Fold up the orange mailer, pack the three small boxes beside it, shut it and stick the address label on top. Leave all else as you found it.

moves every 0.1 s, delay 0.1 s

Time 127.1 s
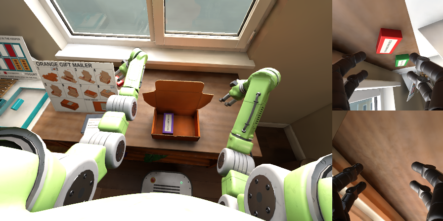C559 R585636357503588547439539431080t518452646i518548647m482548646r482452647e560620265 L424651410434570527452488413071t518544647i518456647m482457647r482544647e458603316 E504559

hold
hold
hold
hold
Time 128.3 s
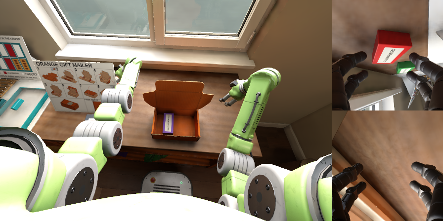C559 R585636357503588547439539431080t518452646i518548647m482548646r482452647e560620266 L413664415435570529450490414070t518543647i518457647m482457647r482543647e453600322 E504559

L494505501
hold
L500498498
Lt500497500i500503500m500503500r500497500
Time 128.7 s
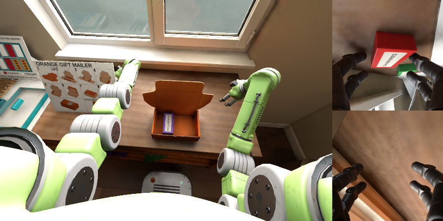C559 R585636357503588547439539431080t518452646i518548647m482548646r482452647e560620266 L411666416435570529450490414070t518543647i518457647m482457647r482543647e452598323 E504559

Lt500492500i500508500m500508500r500492500
Lt500488500i500512500m500512500r500488500
Lt500488500i500512500m500512500r500488500
Lt500499500i500502500m500502500r500498500
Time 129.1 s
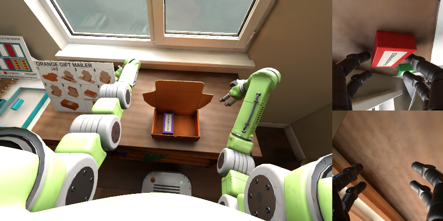C559 R585636357503588547439539431080t518452646i518548647m482548646r482452647e560620266 L411666416435570529450490414050t518532647i518467647m482468647r482533647e452598323 E504559

Lt500495498i500508498m500508498r500492498
Lt500489497i500516496m500514496r500486496
Lt500485497i500521495m500519495r500481495
Lt500487497
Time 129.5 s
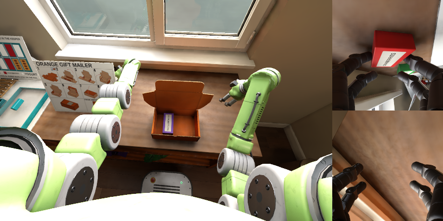C559 R585636357503588547439539431080t518452646i518548647m482548646r482452647e560620266 L411666416435570529450490414047t518531646i518468646m482481643r482520643e452598323 E504559

Lt500484496i500523494m500510497r500490497
Lm500505499r500495499
Li500523494
hold
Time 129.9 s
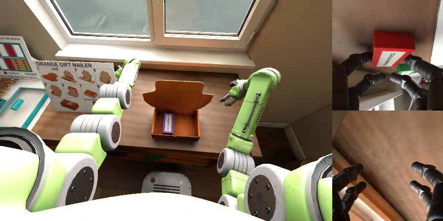C559 R585636357503588547439539431080t518452646i518548647m482548646r482452647e560620266 L411666416435570529450490414046t518531646i518468646m482490641r482510641e452598323 E504559

hold
hold
L500498497
L500498496
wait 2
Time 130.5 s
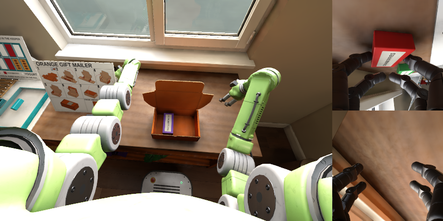C559 R585636357503588547439539431080t518452646i518548647m482548646r482452647e560620266 L411666415435570529450490414046t518530646i518468646m482490641r482510641e452600322 E504559

Lm500499501r500501501
L500498498
L502492497
L505482496t500485497i500522495
L510475493e505509489
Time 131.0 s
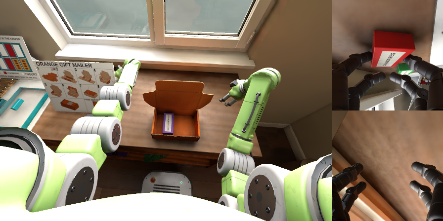C559 R585636357503588547439539431080t518452646i518548647m482548646r482452647e560620265 L412664415435570529450490414046t518530646i518468646m482489642r482511642e453601320 E504559

L515471491t500486497i500521495m500499500r500501500e507511489
L520472488500501500500t500488497i500520495m500497501r500503501
L526473485500503500500t500489497i500517496m500495501r500505501
L530477482499507500500t500490498i500516497m500494502r500506502
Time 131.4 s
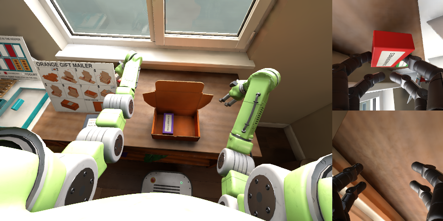C559 R585637357503588547439539431080t518452646i518548647m482548646r482452647e560621266 L420653412436570531448491415046t518530647i518468647m482488642r482513643e456608313 E504559

L532483479498512499500m500496501r500504501
L532489477497515499500t500487497i500521495m500502499r500498499
L531492477497517498500t500485496i500523494m500506498r500494498
L529493478498517498500i500524493m500507498r500493498
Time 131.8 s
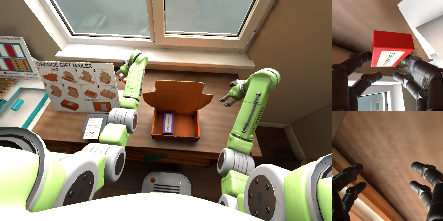C559 R585637358502588547439539431080t518452646i518548647m482548646r482452647e560621266 L434646403444572541433490426046t518530647i518468647m482485643r482516643e459616300 E504559

L528494479498517498500m500504499r500496499
L524495478497517498500t500486496i500522494m500501500r500499500
L519495477497518498500t500488497i500519495m500496501r500504501
L514495476497518499500t500490498i500517496m500494502r500506502
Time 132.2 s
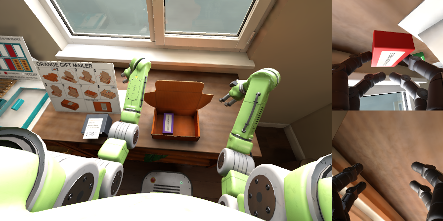C559 R585637358502588547439539431080t518452646i518548647m482548646r482452647e560621266 L445643394458575551416490447046t518530646i518468647m482489642r482511642e459622288 E504559

L509495475497518499500t500491498i500515497m500493502r500507502
L505495475497518499500t500490498i500516496m500496501r500504501
L502496474497517499500t500487497i500520495m500502499r500498499
L500496474497517499500t500485496i500523494m500506498r500494498
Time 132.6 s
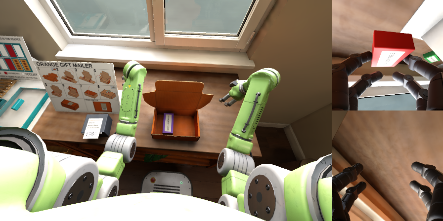C559 R585637358502588547439539431080t518452646i518548647m482548646r482452647e560621266 L450641384474578558405490471046t518531647i518468647m482483644r482517644e456625277 E504559

L500496474497518499500t500484496i500524493m500507498r500493498
L500496474497518499500
L500496474497518499500t500486496i500522494m500501500r500499500
L500497480497514500500t500488497i500519495m500496501r500504501
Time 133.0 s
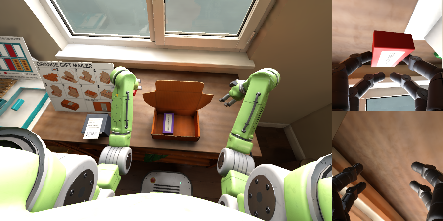C559 R585637358502588547439539431080t518452646i518548647m482548646r482452647e560621266 L451639373491580559401490498046t518530647i518468647m482490642r482511642e453627268 E504559

L500498490t500490498i500516496m500493502r500507502
Lt500491498i500514497m500492502r500508502
Li500515497m500496502r500504502
Lt500487497i500519495m500502499r500498499
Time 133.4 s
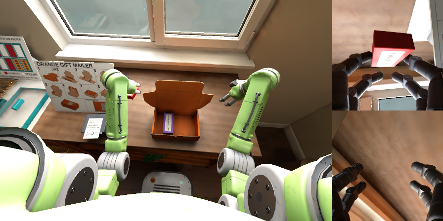C559 R585637358503588547439539431080t518452646i518548647m482548646r482452647e560621266 L451639370496581558401490507046t518531647i518468647m482483644r482517644e453627266 E504559

Lt500485496i500523494m500507498r500493498
Lt500484496i500524493m500508497r500492497
L499500500t500485496i500523493m500504498r500496498
Lt500486496i500521494m500499500r500501500
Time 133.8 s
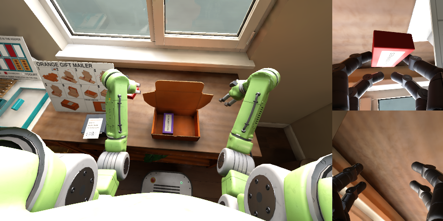C559 R585637358503588547439539431080t518452646i518548647m482548646r482452647e560621266 L451639370496581558401490507046t518530647i518468647m482489642r482511642e453627267 E504559

Lt500488497i500518495m500496502r500504502
Lt500490497i500517496m500494502r500506502
Lt500490498
Lm500498501r500502501 B499500500
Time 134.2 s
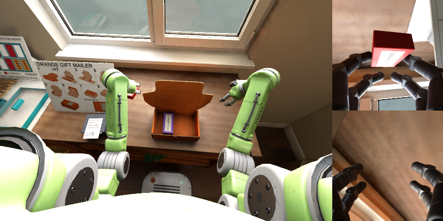C559 R585637358503588547439539431080t518452646i518548647m482548646r482452647e560621266 L451639370496581558401490507046t518530647i518468647m482485643r482515643e453627267 E504559

Lt500486497i500522494m500504499r500496499 B492500500
Lt500484496i500523493m500506498r500494498 B479501501
B465502502
Lt500486496i500522494m500501499r500499499 B453502502
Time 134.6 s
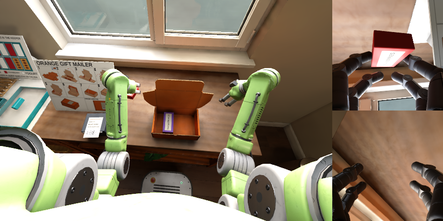C559 R585638356502589546439538430080t518452646i518548647m482548646r482452647e559620260 L451640368496582557401490507046t518530647i518468647m482488642r482512642e452627260 E504559

Lt500488497i500519495m500497501r500503501 B444502502
Lt500489497i500517496m500495502r500505502 B440503502
Lm500495502r500505502 B441503502
Li500518496m500498501r500502501 B446502502
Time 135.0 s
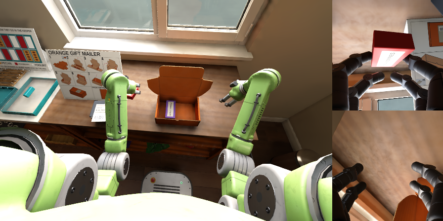C559 R585636358503588547439539431080t518452646i518548647m482548646r482452647e560621264 L451638370496581558401490507046t518530647i518468647m482486643r482515643e452627264 E504559

Lt500487497i500520495m500502499r500498499 B455502502
Lt500486496i500522494m500504498r500496498 B467502502
Lr500496498 B481501501
Lr500498499
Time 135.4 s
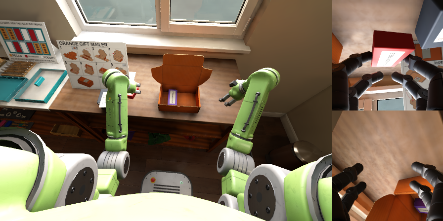C558 R585636359503588547439539431080t518452646i518548647m482548646r482452647e560621268 L451639371496581559401490507046t518530647i518468647m482487642r482513642e453627268 E504559

Li500521494m500501500
hold
hold
hold
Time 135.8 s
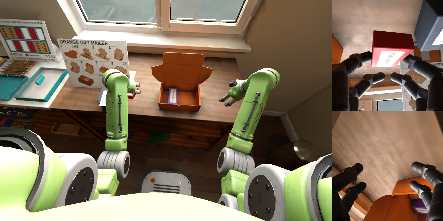C559 R585637358502588547439538431080t518452646i518548647m482548646r482452647e560621265 L451640370496581558401490507046t518530646i518468647m482488642r482512642e452627266 E504559

hold
L514500496505495499500
R500500500 L531503499509490499500
L543504500510489499500t500487497i500521495m500499501r500501501
